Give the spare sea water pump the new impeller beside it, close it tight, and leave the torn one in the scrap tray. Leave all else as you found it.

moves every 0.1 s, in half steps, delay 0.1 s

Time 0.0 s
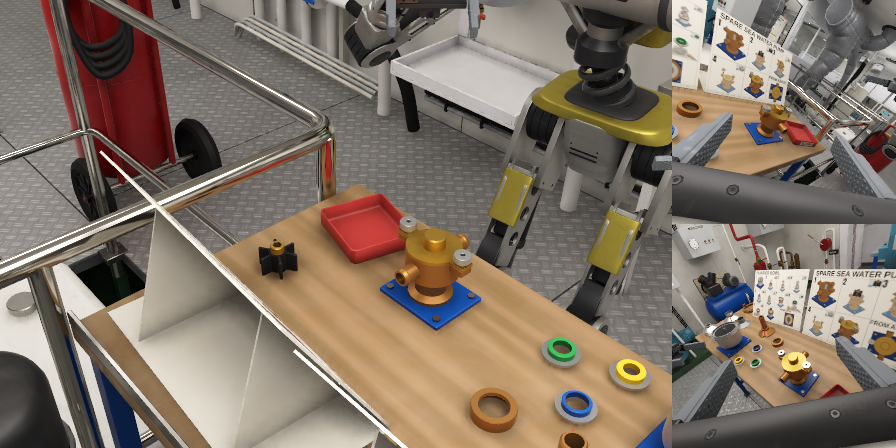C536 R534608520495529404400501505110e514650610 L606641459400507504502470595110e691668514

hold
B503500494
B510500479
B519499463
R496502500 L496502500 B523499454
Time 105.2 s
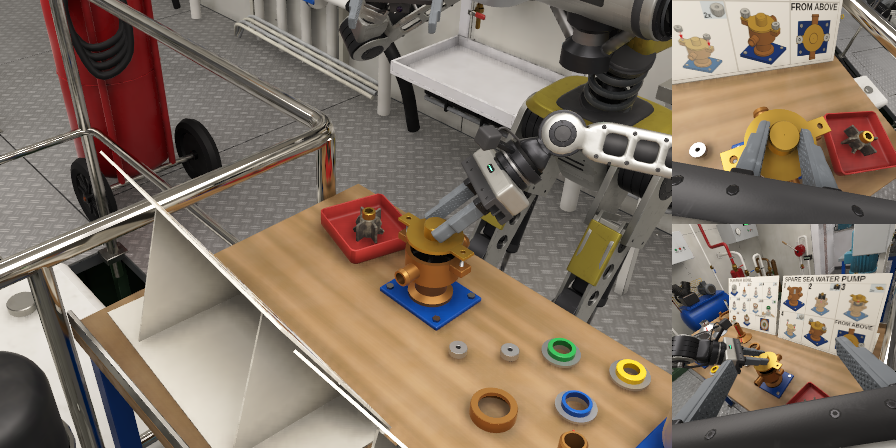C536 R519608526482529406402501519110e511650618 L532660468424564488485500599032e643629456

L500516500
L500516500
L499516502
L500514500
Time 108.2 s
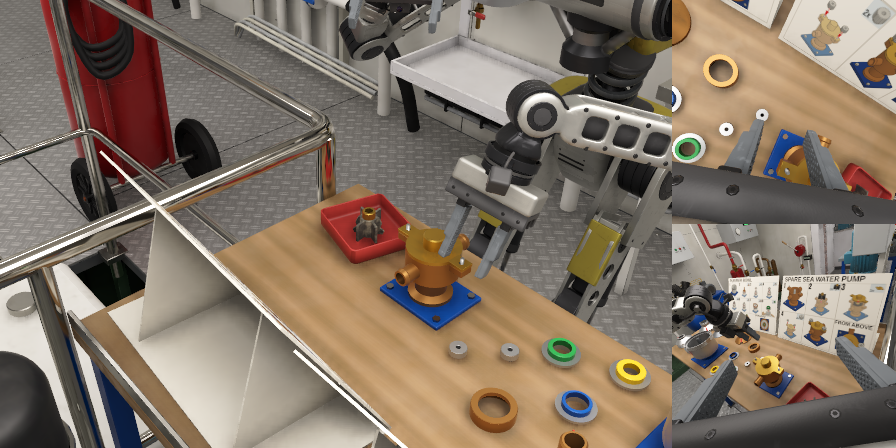C536 R519608526482529406402501519110e511650618 L539657442467592479420484558045e628622455

L503542488516468484500
L502544492516468484500
L501546494515470486500
L501548494515470486500
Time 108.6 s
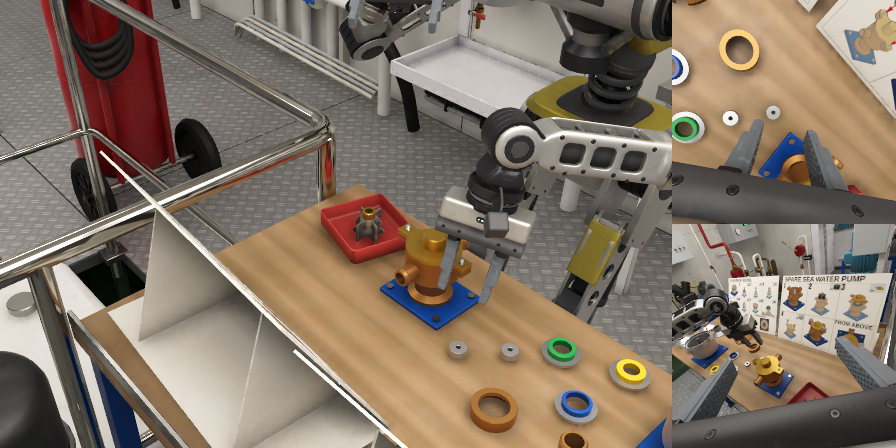C536 R519608526482529406402501519110e511650618 L540667439482597486407488535045e620624458

L501552494515470486497
L500554496515470486500
L501548498514474487500
L500538500510482490500
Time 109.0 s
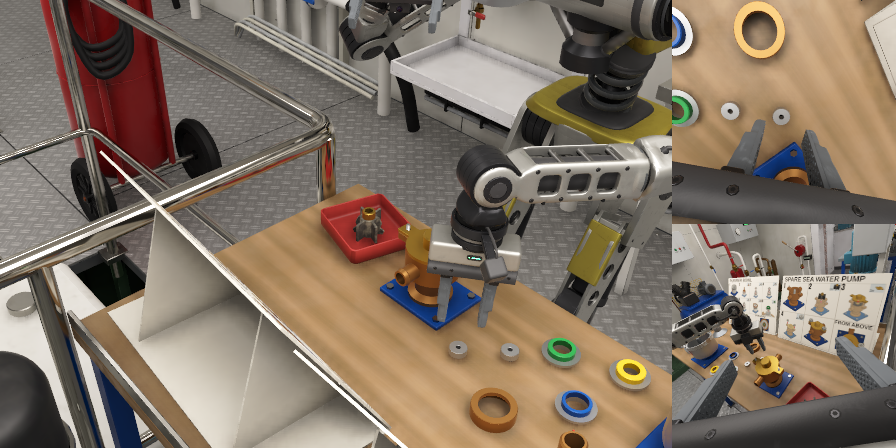C536 R519608526482529406402501519110e511650618 L540678438495600495401496512042e612626462

L500524500506490494500
hold
hold
hold
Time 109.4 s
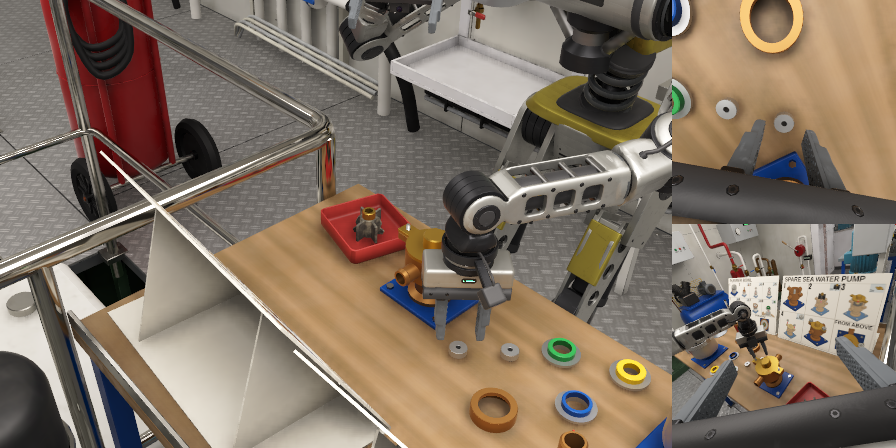C536 R519608526482529406402501519110e511650618 L540683438501600500400501503042e607627464

L500510500500500500497
L501522498
L500526500
L500524500
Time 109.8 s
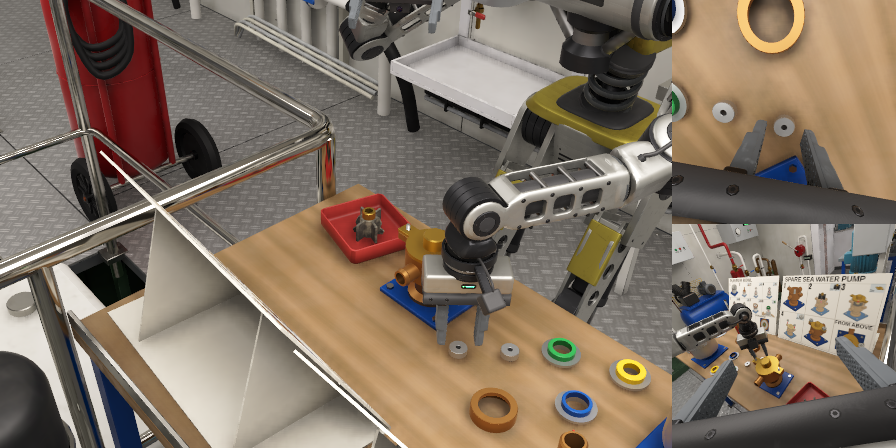C536 R519608526482529406402501519110e511650618 L540686438501600500400501503039e607628465

L500522500
L500520500
L500514500
L500508500
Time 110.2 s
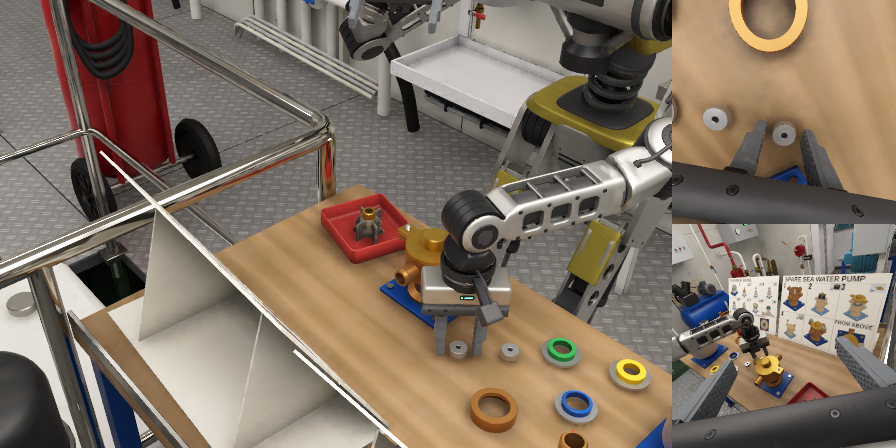C536 R519608526482529406402501519110e511650618 L540691438501600500400501503039e606630466

hold
hold
L500500500499500502461
hold
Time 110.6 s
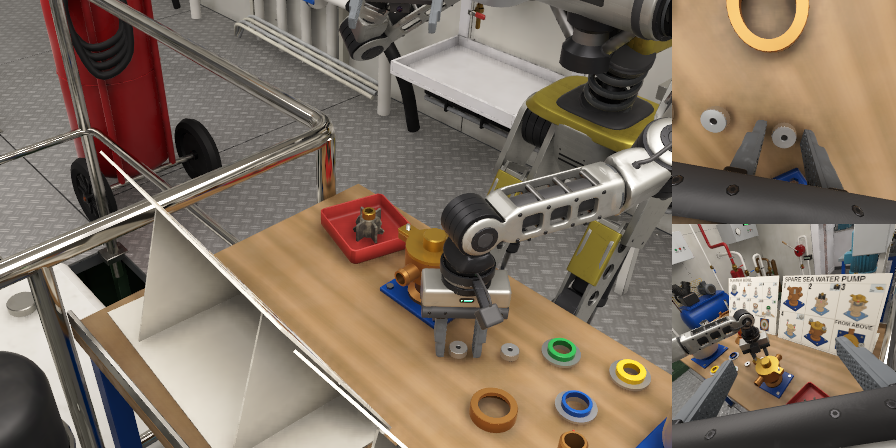C536 R519608526482529406402501519110e511650618 L540691438500600500400500503039e606630466

hold
hold
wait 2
L500476500500496500500
L499450502500490500500
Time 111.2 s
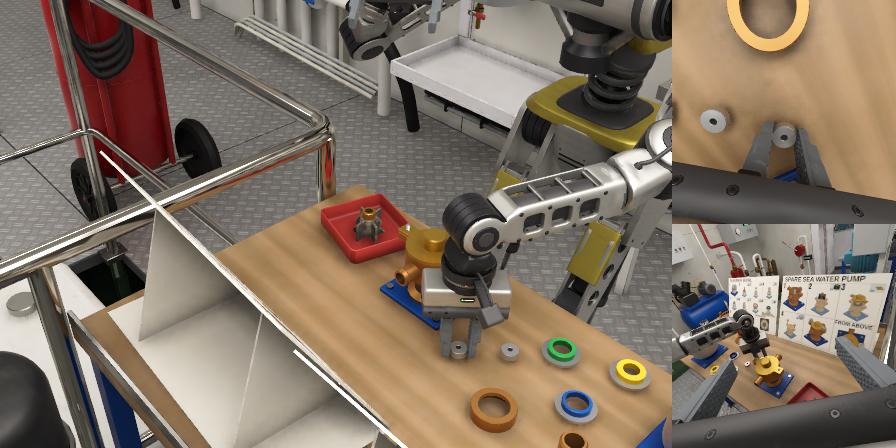C536 R519608526482529406402501519110e511650618 L540691438500600500400500503024e607630466

L496420507500482500500
L495404516501474498500
L490398529501468498500
L483406546500466500500
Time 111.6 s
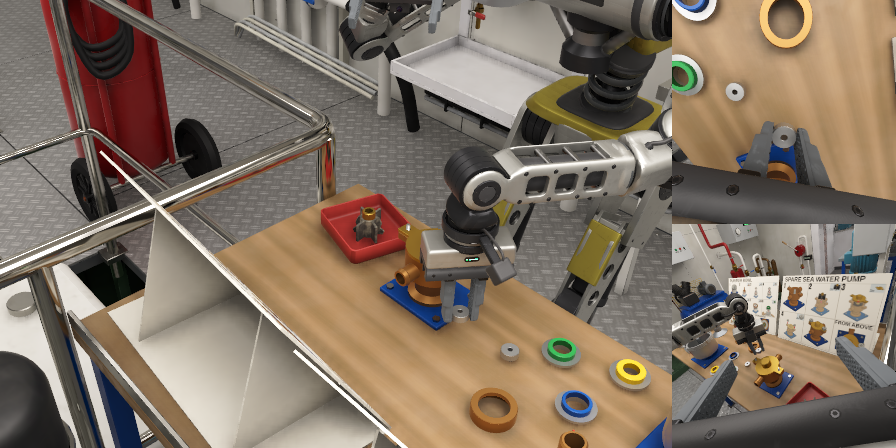C536 R519608526482529406402501519110e511650618 L540673440500600500401500487024e608625463

L473424567500466500500
L466446587500468500500
L462474598503470499500
L460492601502472501500e465498521
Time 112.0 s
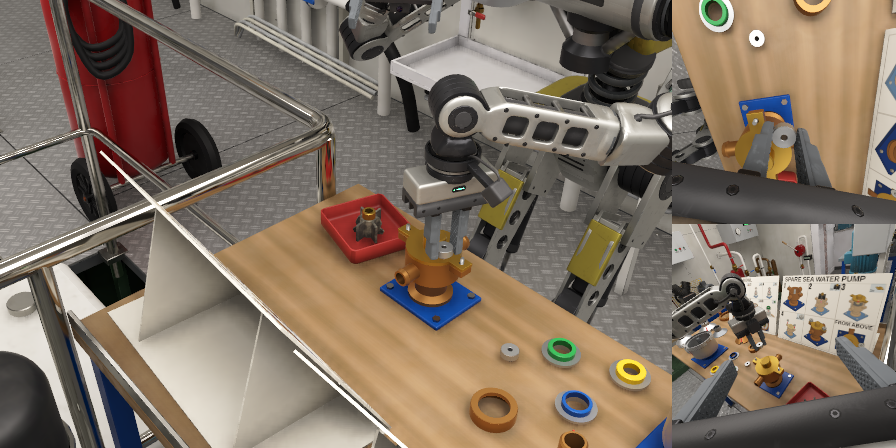C536 R519608526482529406402501519110e511650618 L533659456500600499407500464024e604620464

L462506598500472500500e466496522
L464512590500474500500e467500525
L476522562503480499500
L487526534
